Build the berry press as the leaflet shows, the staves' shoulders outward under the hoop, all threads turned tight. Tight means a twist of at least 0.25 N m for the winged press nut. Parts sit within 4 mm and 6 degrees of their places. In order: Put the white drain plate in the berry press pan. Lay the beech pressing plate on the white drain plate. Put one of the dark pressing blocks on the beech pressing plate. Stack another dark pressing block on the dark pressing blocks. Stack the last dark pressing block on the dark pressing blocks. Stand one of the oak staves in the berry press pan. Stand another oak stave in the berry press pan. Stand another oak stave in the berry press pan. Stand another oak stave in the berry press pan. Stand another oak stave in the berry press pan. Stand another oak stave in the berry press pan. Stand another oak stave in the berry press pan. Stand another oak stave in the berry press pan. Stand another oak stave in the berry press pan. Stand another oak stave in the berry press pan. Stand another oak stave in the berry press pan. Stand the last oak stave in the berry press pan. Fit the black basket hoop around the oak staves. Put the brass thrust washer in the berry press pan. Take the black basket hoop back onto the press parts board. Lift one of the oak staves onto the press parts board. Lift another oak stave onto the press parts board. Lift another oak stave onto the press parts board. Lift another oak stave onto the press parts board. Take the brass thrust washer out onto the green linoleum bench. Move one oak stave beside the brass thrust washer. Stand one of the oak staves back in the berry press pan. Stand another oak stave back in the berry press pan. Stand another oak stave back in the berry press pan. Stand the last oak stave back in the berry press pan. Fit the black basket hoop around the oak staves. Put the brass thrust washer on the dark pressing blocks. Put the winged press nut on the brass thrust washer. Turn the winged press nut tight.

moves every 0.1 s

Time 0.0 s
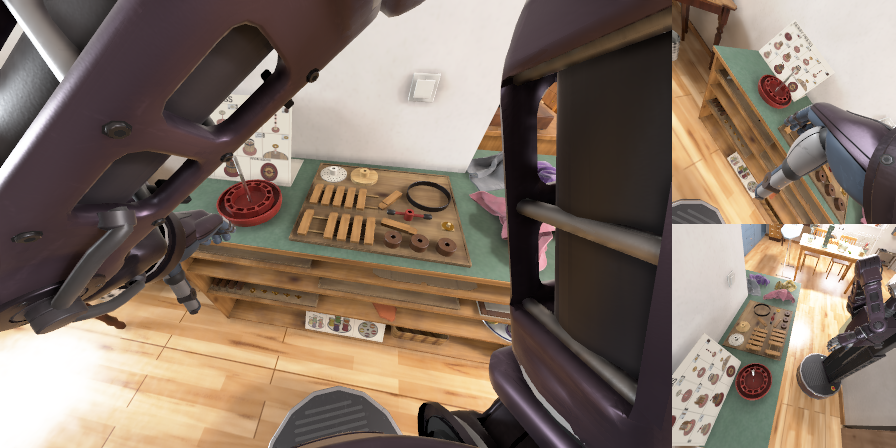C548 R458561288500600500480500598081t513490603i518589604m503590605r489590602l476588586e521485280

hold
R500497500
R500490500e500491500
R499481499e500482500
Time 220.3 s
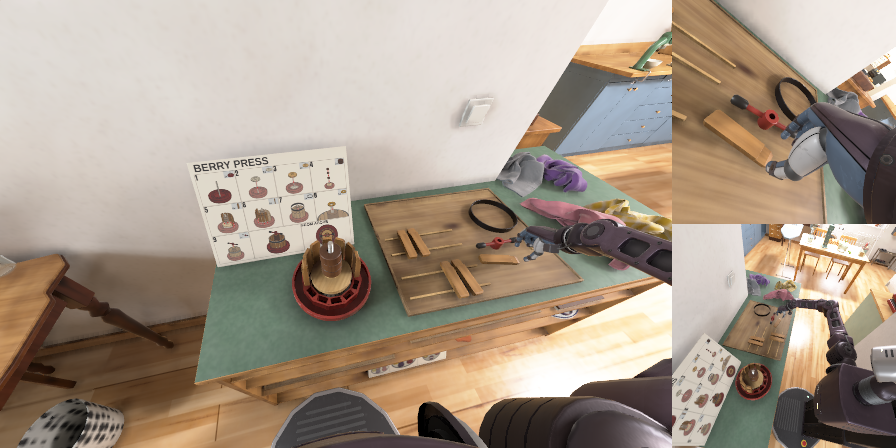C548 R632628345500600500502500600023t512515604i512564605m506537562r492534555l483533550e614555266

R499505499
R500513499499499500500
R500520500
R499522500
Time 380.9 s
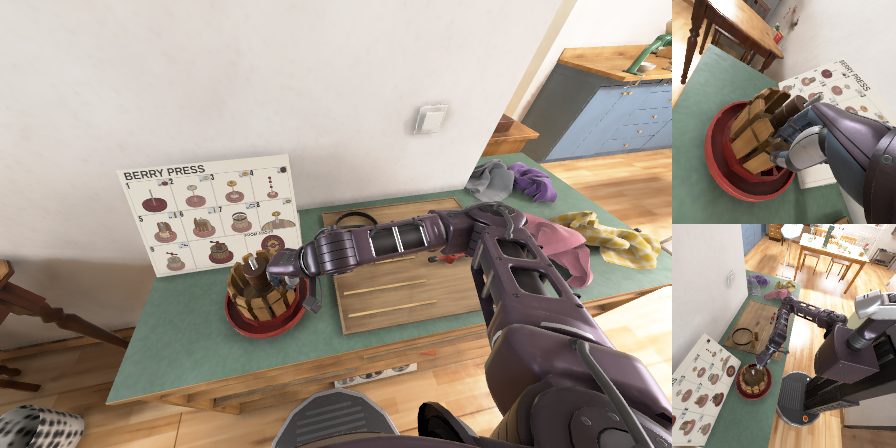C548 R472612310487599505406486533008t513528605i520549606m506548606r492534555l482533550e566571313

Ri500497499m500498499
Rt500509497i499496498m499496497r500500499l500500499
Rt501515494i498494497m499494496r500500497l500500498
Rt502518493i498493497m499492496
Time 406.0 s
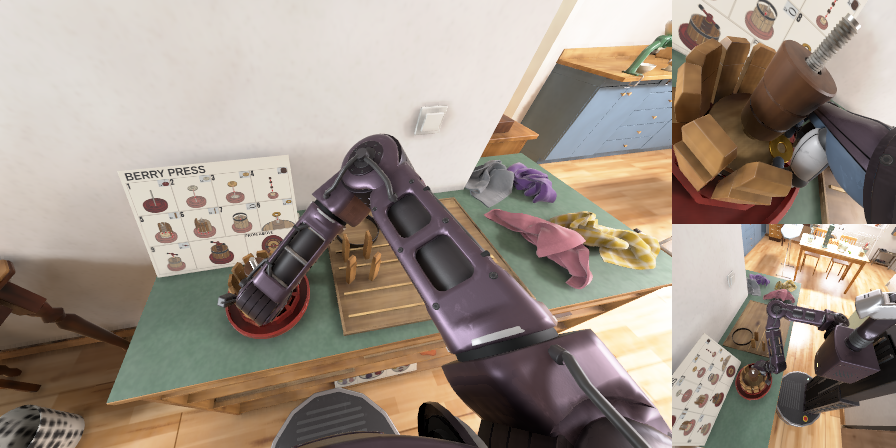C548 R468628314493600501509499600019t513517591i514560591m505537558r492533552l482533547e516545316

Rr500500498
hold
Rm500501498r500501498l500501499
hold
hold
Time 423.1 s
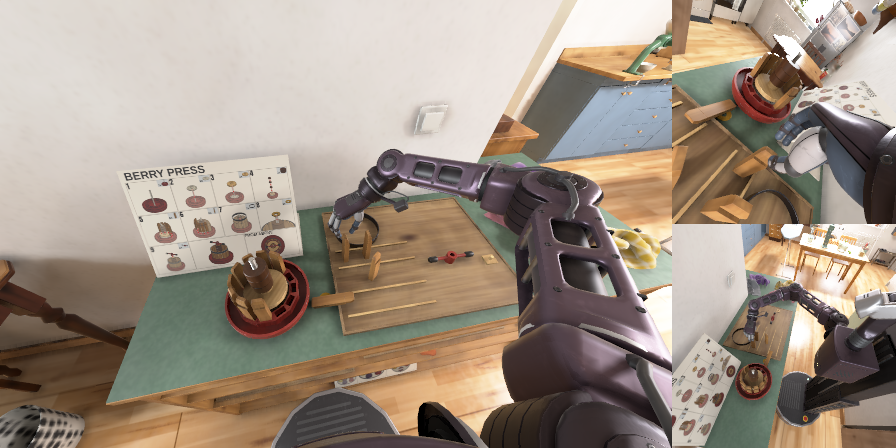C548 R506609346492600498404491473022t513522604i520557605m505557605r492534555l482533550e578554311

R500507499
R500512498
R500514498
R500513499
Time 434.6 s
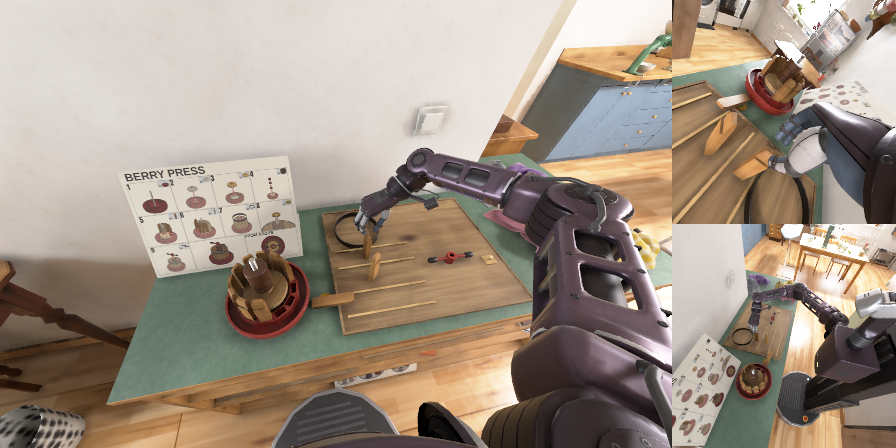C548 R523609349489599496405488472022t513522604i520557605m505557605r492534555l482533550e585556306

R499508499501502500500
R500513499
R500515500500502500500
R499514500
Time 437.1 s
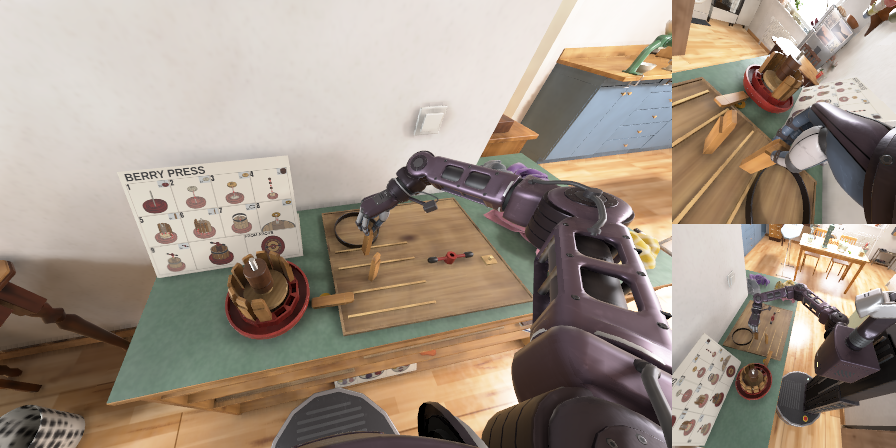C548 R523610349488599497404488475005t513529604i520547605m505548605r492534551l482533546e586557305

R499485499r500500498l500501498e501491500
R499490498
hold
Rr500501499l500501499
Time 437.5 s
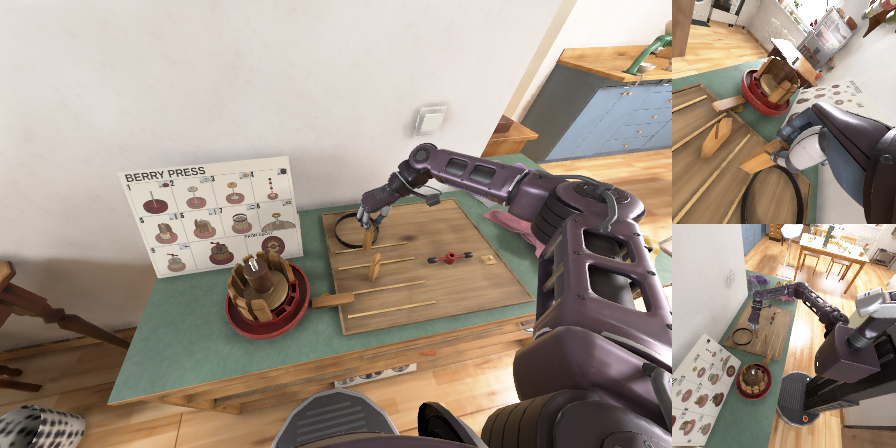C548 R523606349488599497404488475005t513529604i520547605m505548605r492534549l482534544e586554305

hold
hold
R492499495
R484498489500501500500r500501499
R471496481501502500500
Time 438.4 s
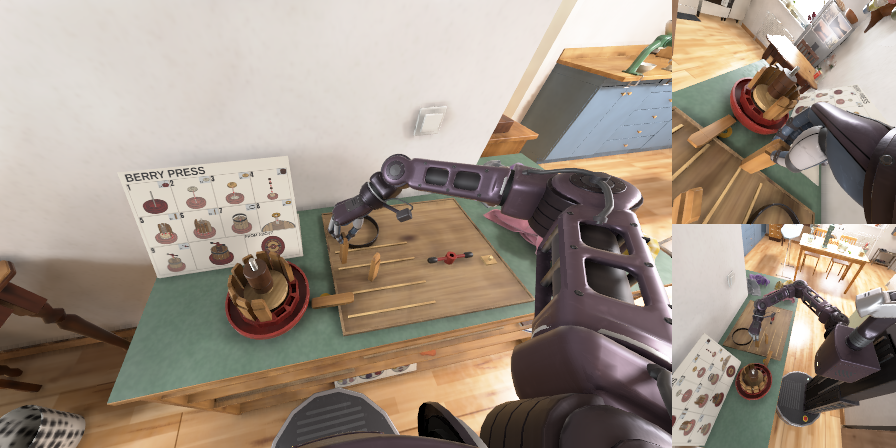C548 R503604335490600499403490480005t513529604i520547605m505548605r492535547l482535543e583551307

R438494458500505499500e468480518
R442496463500505499500
R449500468500504499500
R460502477500503500500
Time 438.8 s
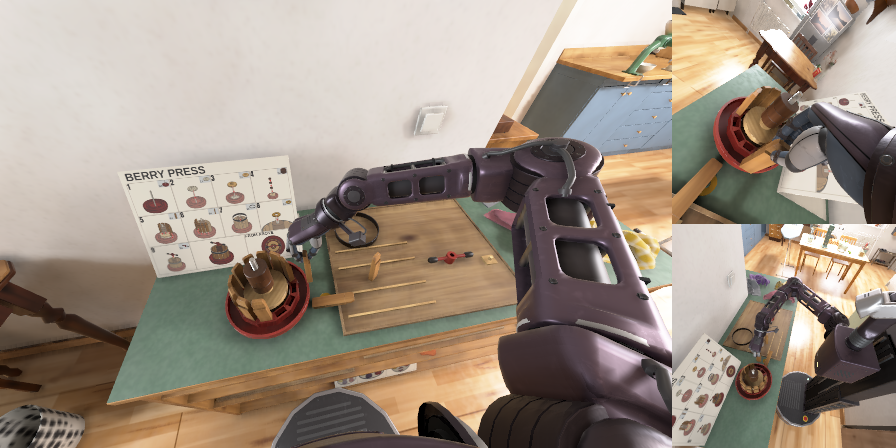C548 R481603321492600499401492486005t513529604i520547605m505548605r492535547l482535543e569543314

R470505485
R482505493
R490505498
hold
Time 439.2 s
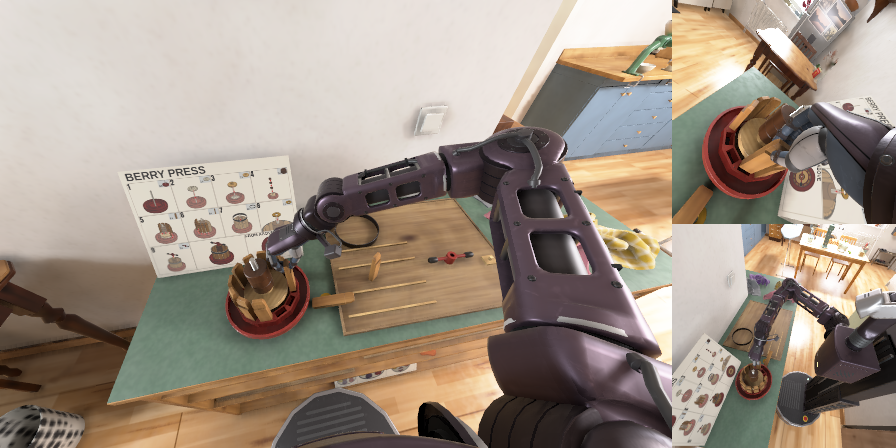C548 R473605317492600499401492488005t513529604i520547605m505548605r492535547l482535543e562542317

hold
hold
hold
R500501500500501500500
R500503501500502499500
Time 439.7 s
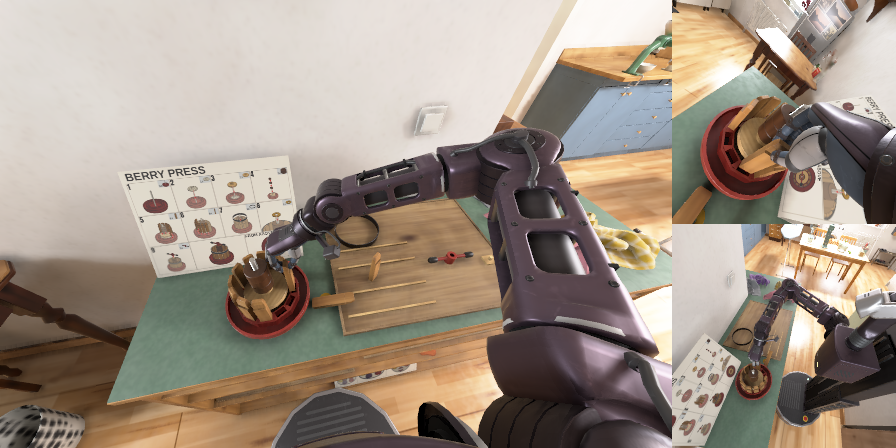C548 R473605318492600499401492488005t513529604i520547605m505548605r492535547l482535543e561542317

R500505501
R499505500
R499506500t503515495m499494498r499501500
R499506499
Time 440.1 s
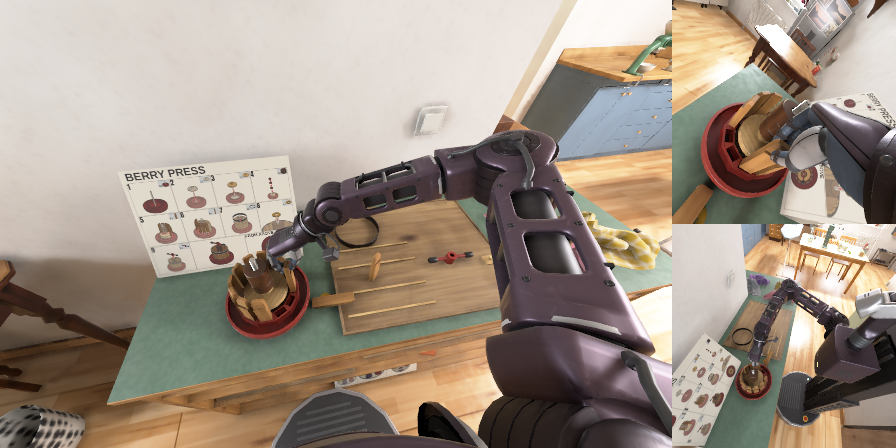C548 R473608318493600499401493489005t513529604i520547605m505548605r491536547l482535543e561543317

R499506499501500500500
R499506498
R499506498
R499505499e496500501
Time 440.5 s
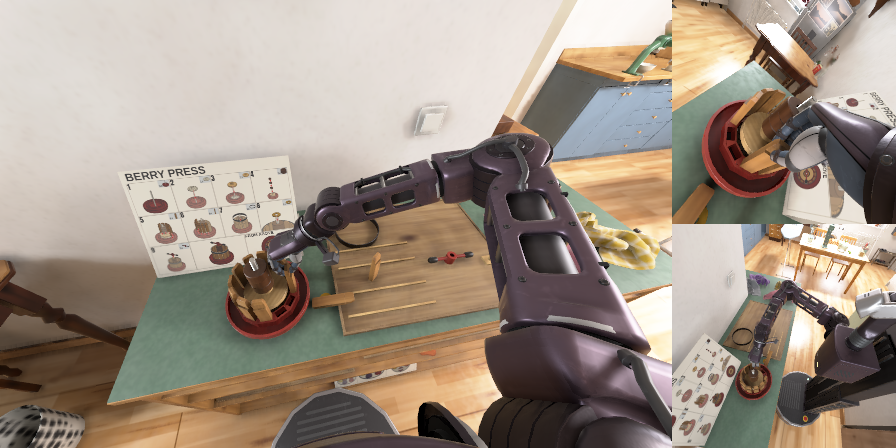C548 R473610318493600500401493489005t513529604i520547605m505548605r491536547l482535543e560544317

R499505499
R499505499
R499506498500500499500
R499505499
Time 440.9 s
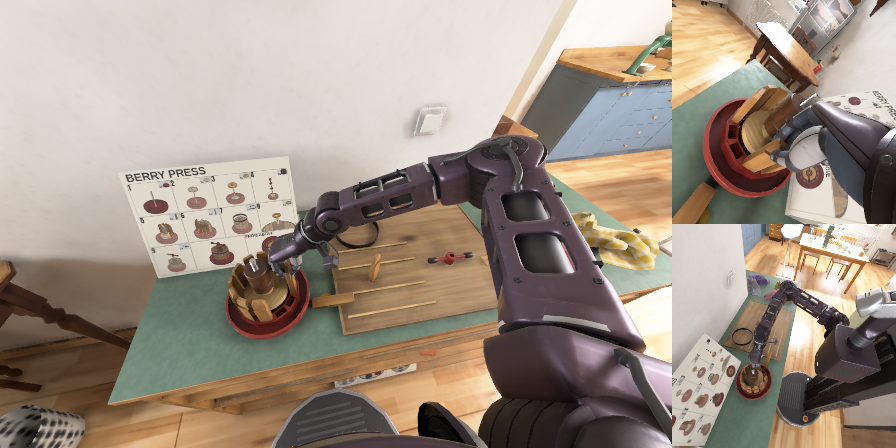C548 R472612318493600500401493489005t513529604i520547605m505548605r491536547l482535543e559545318

R499504499
hold
R500500499
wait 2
Rt501508498i499496499m500497499
Rt500500499i500499500m500499500
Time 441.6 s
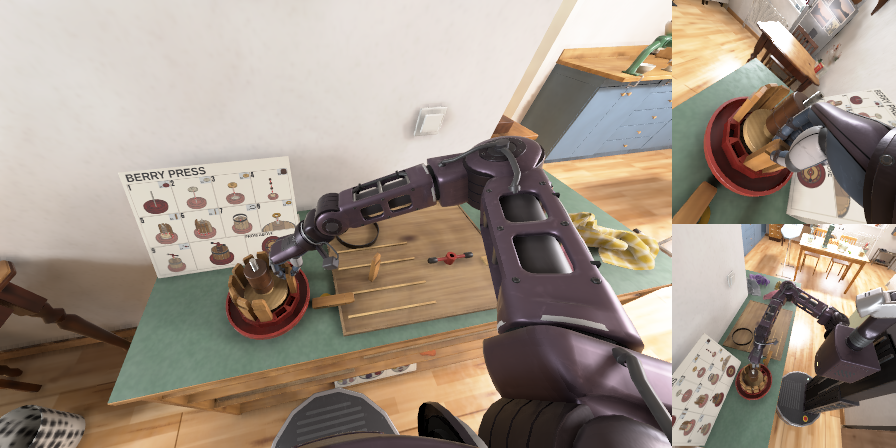C548 R473614318493600500401493489006t513529604i520547605m505548605r491536547l482535543e559545318

Rt500498500i500502500m500502500
Rt500496500i500504500m500504500
Rt500497500i500505500m500505500
Ri500505500m500504500r500500501l500500501
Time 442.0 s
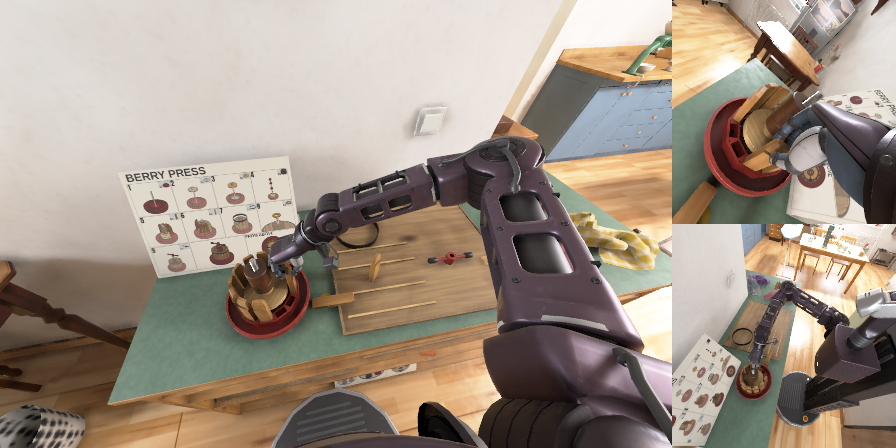C548 R473613318493600500401493489012t513526604i521550605m505551605r491536547l482535543e559545318

Rt500499500r500498503l500500502
Rl500499503
R499497499m500502500r500498503l500500502
R499494499r500500502l500500501
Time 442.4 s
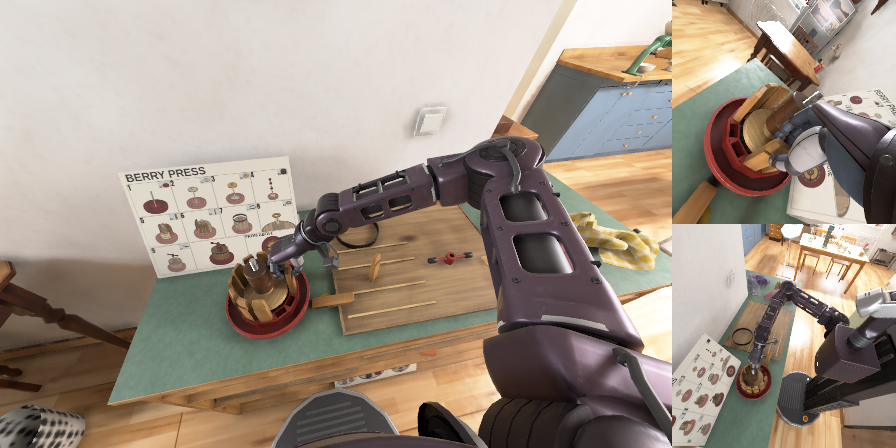C548 R473613318493600500401493489017t513524604i521554605m505553605r491534550l481534546e559545318

R502488499501501500500t500498500i500503500m501505500r500501503l500500501
R508483500500502500500r500501503l500500501
R519481503500506501500i499502500r500499502
R532483507500511501500m500499500r500499502l501500501
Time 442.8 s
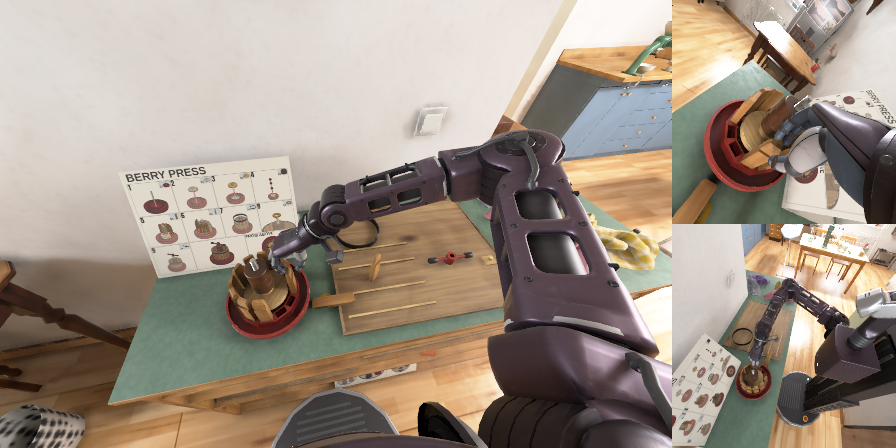C548 R476608319493600500401493492022t513523604i520556605m506558605r491534554l481534547e564542316

R546488510500518501500m500499500e547487478
R557494512500523501500l500500501
R565498513500527502500l500500501
R568501514500529502500r500500501l500500501
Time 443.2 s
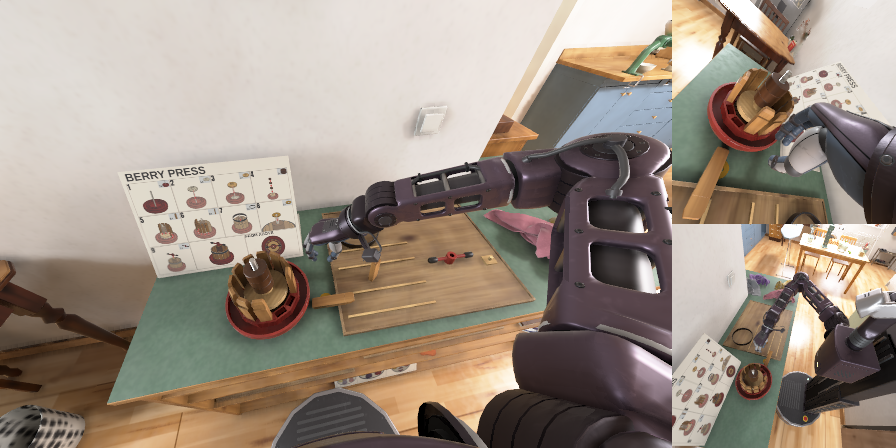C548 R496604324491600503403490520022t513522604i520556605m506557605r491534555l481534548e584540306

R567503515500528502500
R561506514500526501500
R549507511500521500500
R536509508500516500500
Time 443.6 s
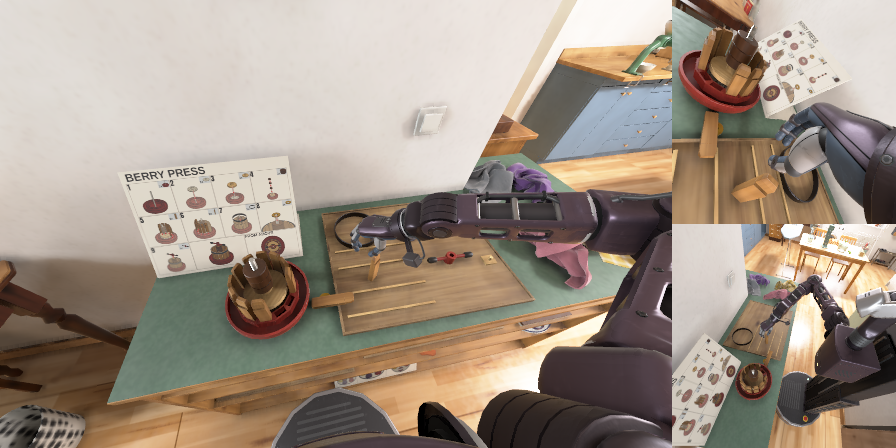C548 R518606329489599506414488550022t513522604i520556605m506557605r491534556l482534549e602546289

R522509505500509500500
R510508502500504499500
R502505501
R499503500
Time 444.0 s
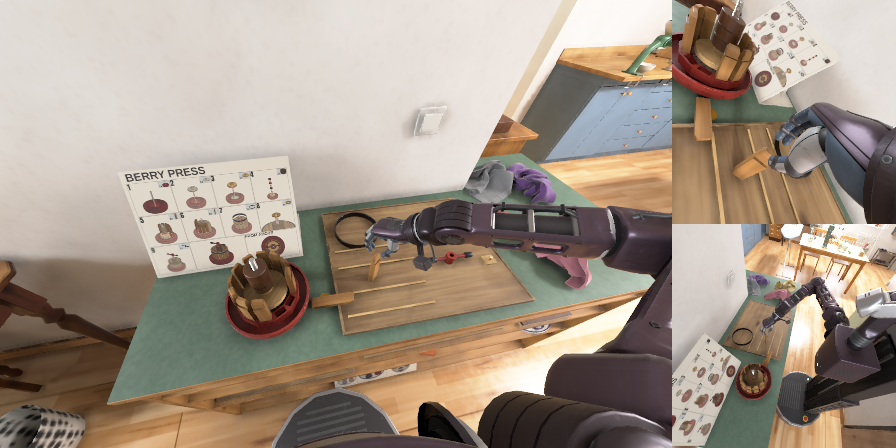C548 R526609331490599507421488559022t513522604i520556605m506557605r491534556l482534549e605548285

hold
hold
hold
R499503499501501500500
R499508499
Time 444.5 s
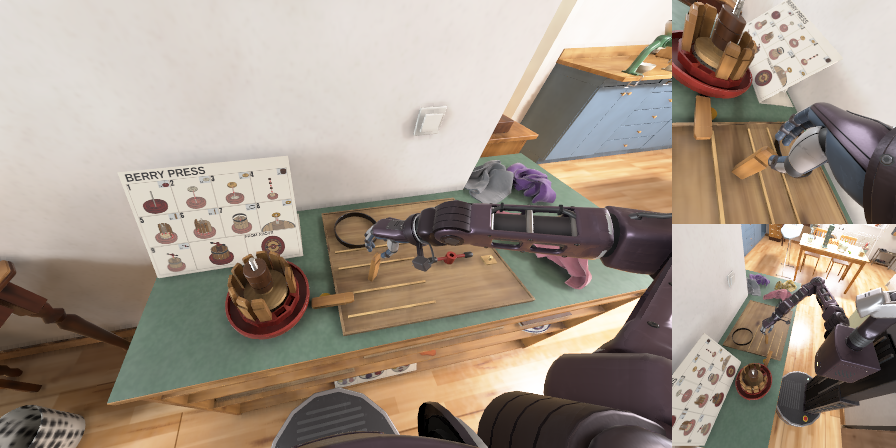C548 R526610331490599508421488560022t513522604i520556605m506557605r491534556l482534549e605549285

R499513499e499501502
R499516499500501500500
R499514499
R499511499
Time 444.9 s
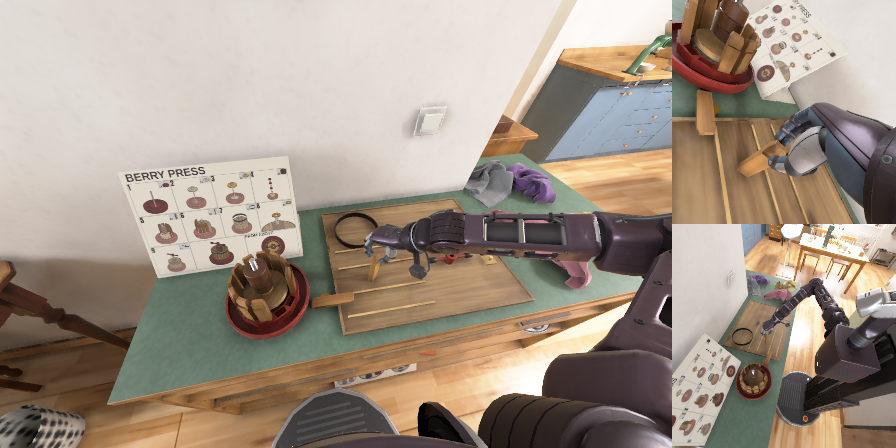C548 R526615331490599508421488561022t513522604i520556605m506557605r491534556l482534549e604550286

R499505500
R499502500
hold
Rt500505500i500495500m500495500l501499502
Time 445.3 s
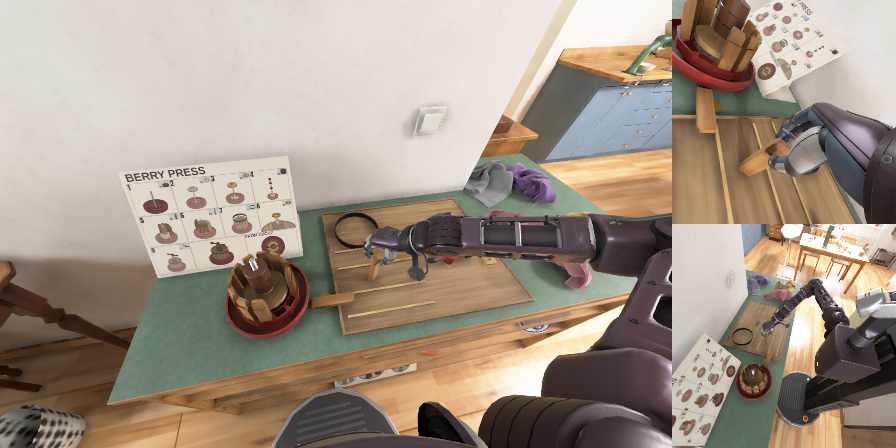C548 R526617331490599508422488561021t513522604i520556605m506557605r491534556l482534549e604551286

hold
Ri500494500m500495500
Rt500504500i500494500m500495500
Rt500504500i500494500m500495500
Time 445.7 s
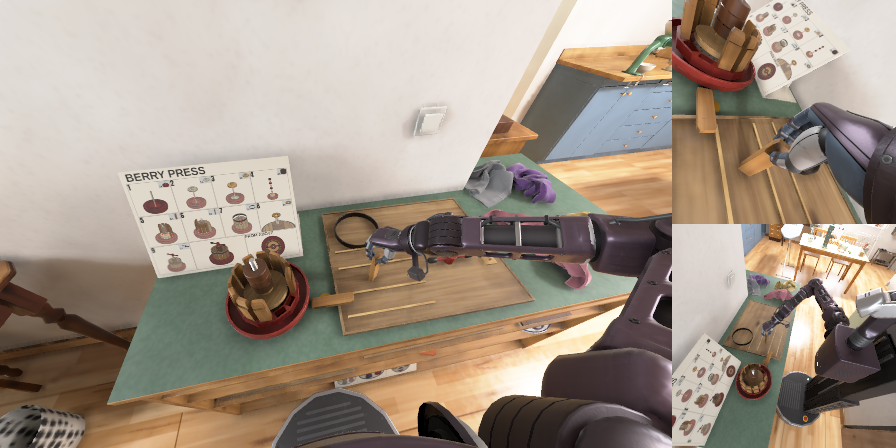C548 R526617331490599508422488561010t513528604i520550606m506551605r491534556l482533550e604551286

Rt500504500i500494500m500495500
Rt500501500i500498500m500498500
Rt501507498i499496498m499497498r500500499l500500499
Rt501513495i499494497m499495497r500500497l500500498
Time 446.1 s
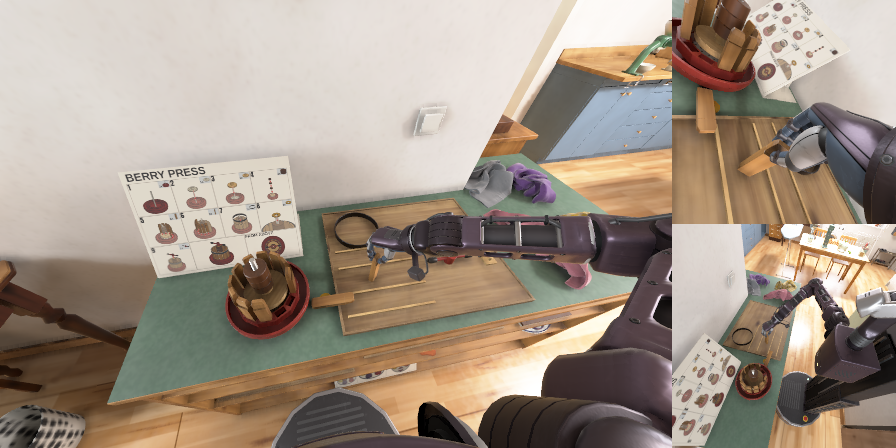C548 R526617331490599508422488561007t513528605i520547606m505548605r491534555l482533550e604551286

Rt502516494i498492497m499494497
Rm500494497l501500498
R499496499i498491497m500493497r500500498l501500498
R499492499r500500498
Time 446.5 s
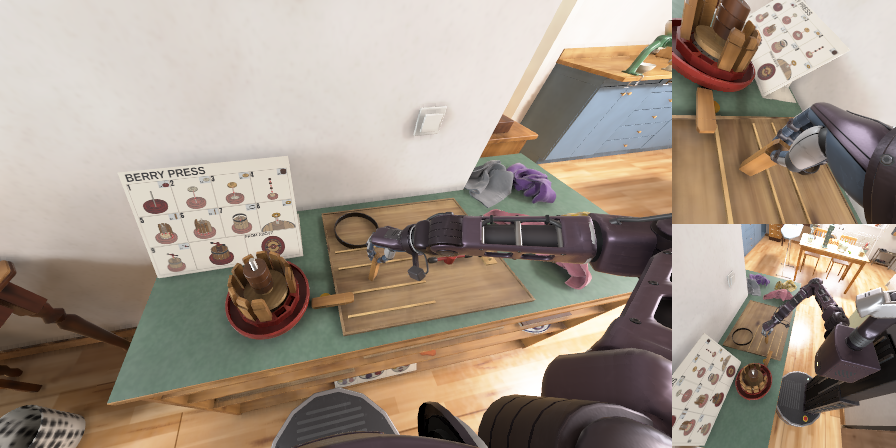C548 R526616331490599508422488561005t513529604i520547606m506548605r491533552l482533547e604551286

R499486499r500500498l500500498
R499483500
R499481500t501515495r500500498l500500498
R499483499
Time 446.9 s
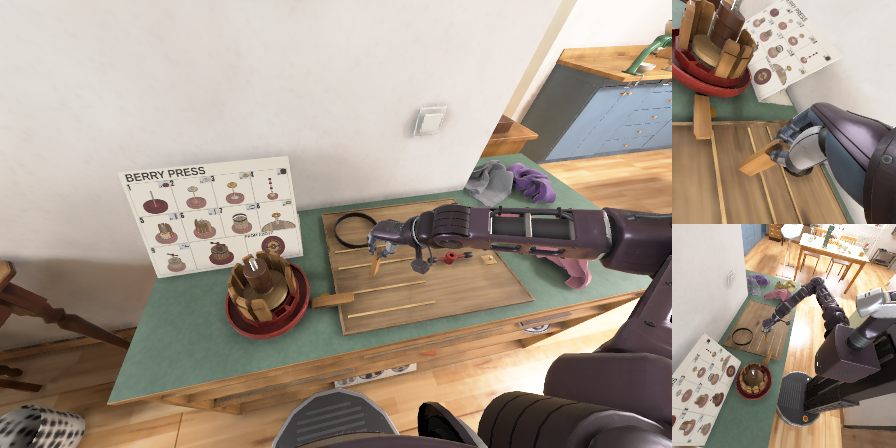C548 R526610331490599508422488561005t513529604i520547606m506548605r492533550l482533545e605549285

R499485499r500501498l500501498
R499488499
R499492500
Rr500501499l500501499
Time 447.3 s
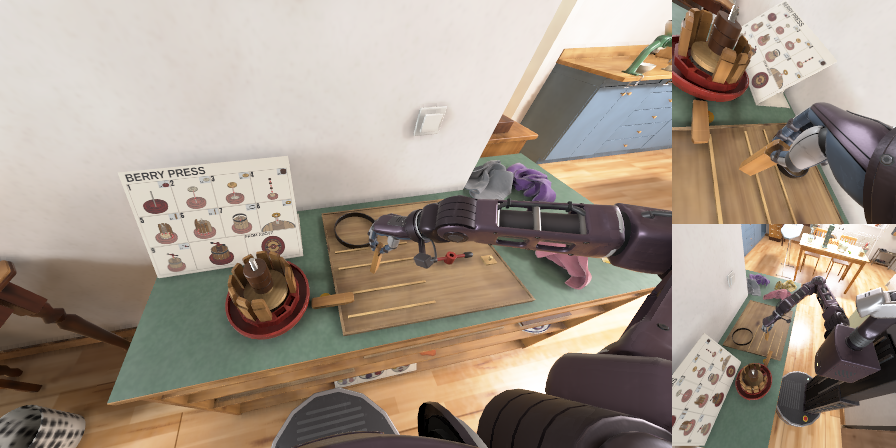C548 R526606331490599508422488561005t512529604i520546606m506548605r492534549l482534544e606547284

hold
hold
R491500496500499500500
R482499492500498500500t502515495r500501499
R468497485500496500500
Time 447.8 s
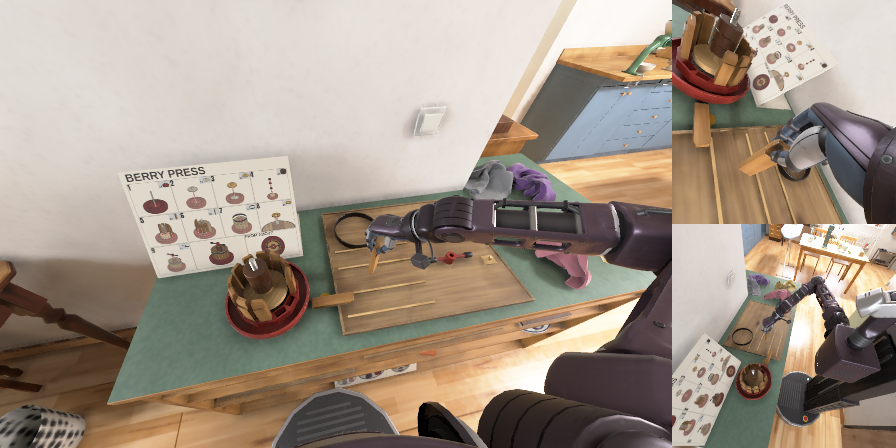C548 R524606331490599508421487560005t512529604i520546606m506548605r492535548l482535543e604547286

R456496479500494500500e477496529
R443496474499493500500e466495540
R435495471499492500500e457496546
R431495469499492500500e447500548
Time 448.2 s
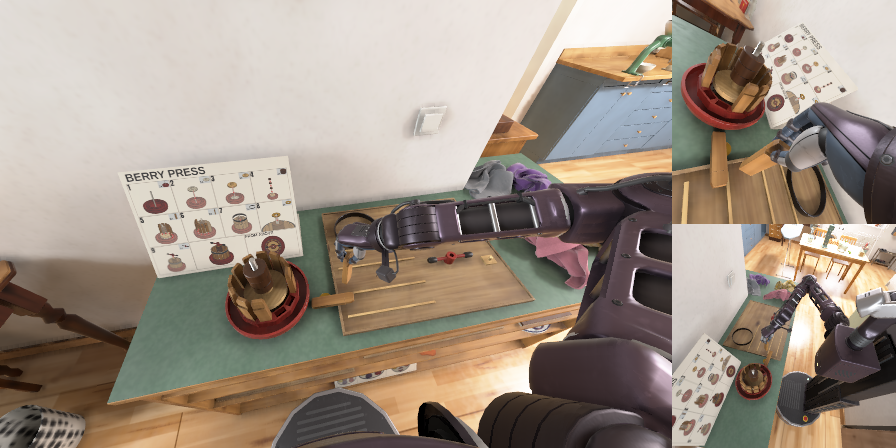C548 R507604322490599506417488554005t512529604i520546606m506548605r492536547l482535543e592545300

R432495469500492500500e439499545
R437497472499492500500e439500538
R445499478499493500500
R458503486500495500500
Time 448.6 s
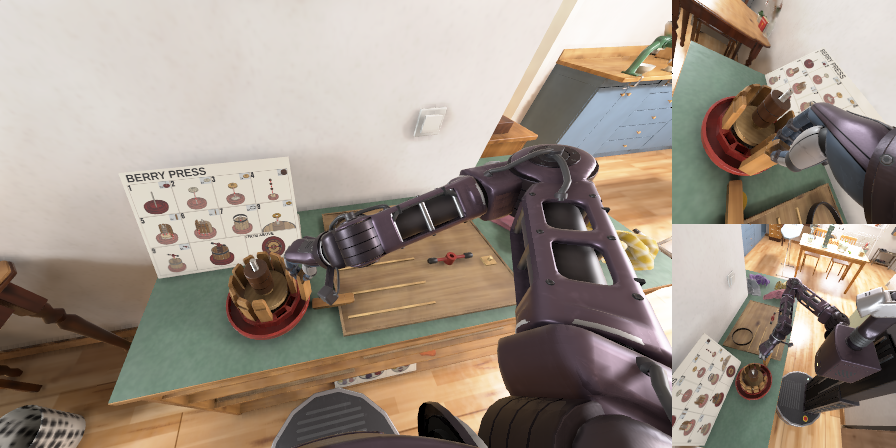C548 R480604310490599504411489544005t512529604i520546606m506548605r492536547l482535543e569546315

R470505493
R483506498
R491504502
R496503501
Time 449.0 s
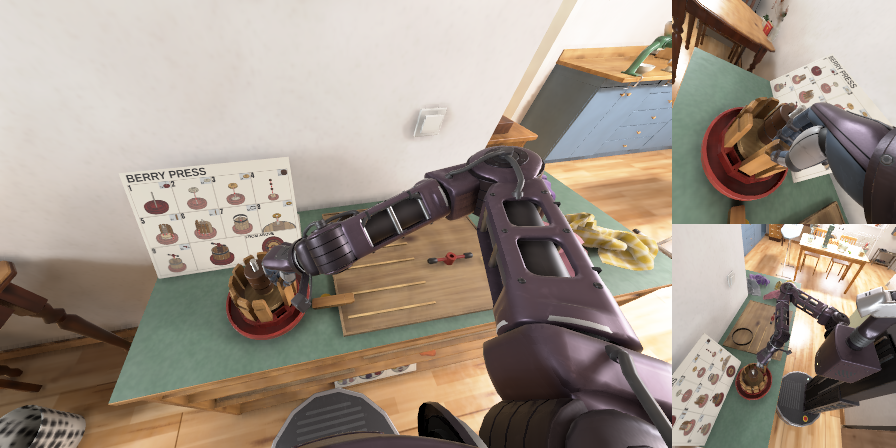C548 R472606309490599504410489542005t512529604i520546606m506548605r492536547l482535543e560549318

hold
hold
hold
R500499499500499500500
R501500500500498500500
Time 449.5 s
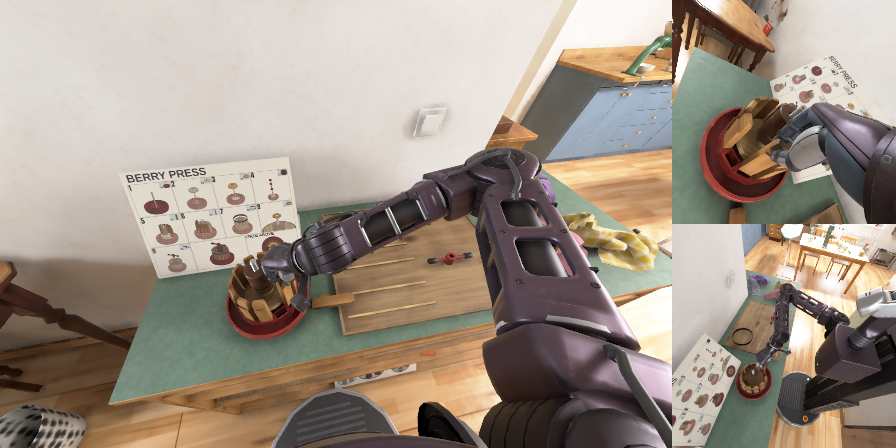C548 R472606309490599504410489542005t512529604i520546606m506548605r492536547l482535543e560549318

R501502502500498500500
R501504502
R500505500
R499505499
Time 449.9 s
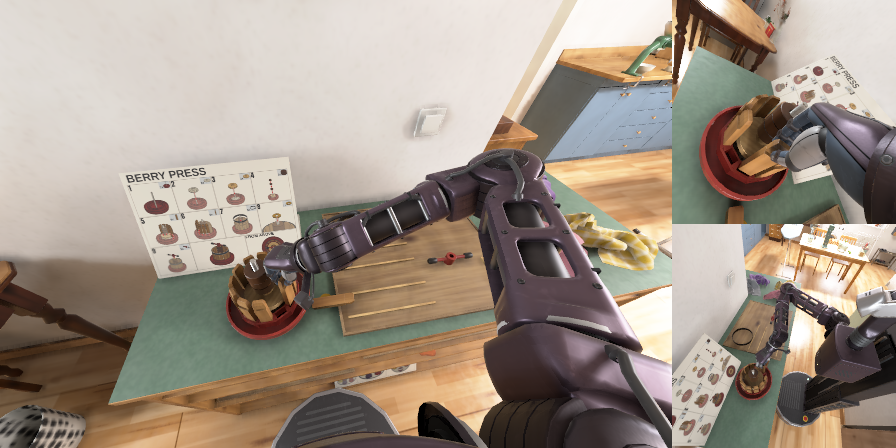C548 R472607310489599504409489540005t512529604i520546606m506548605r492536547l482535543e561550318

R499506499t503516494
R499506499
R499506499
R499505499
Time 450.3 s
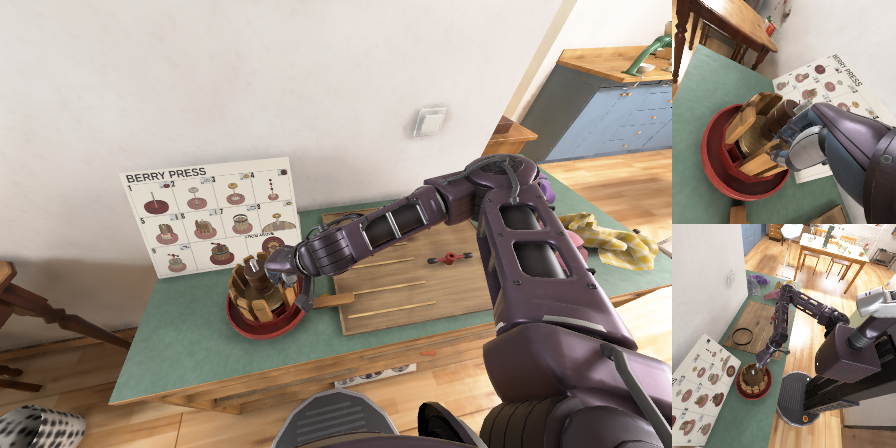C548 R472610310489599504409489540005t513529604i520547606m506548605r492536547l482535543e561552318

R499506499
R499506499500500499500
R499506499
R499505499
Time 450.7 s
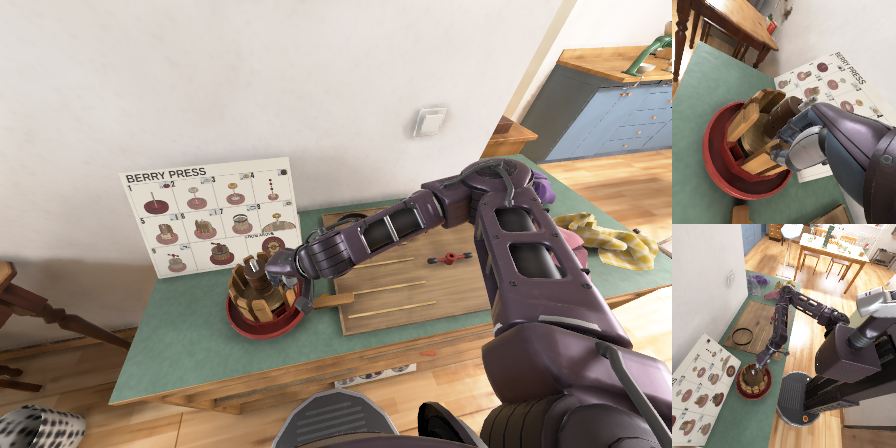C548 R472612310490599504409490540005t513529604i520547606m506548605r492536547l482535543e560553318

R499505499
hold
hold
R499500499
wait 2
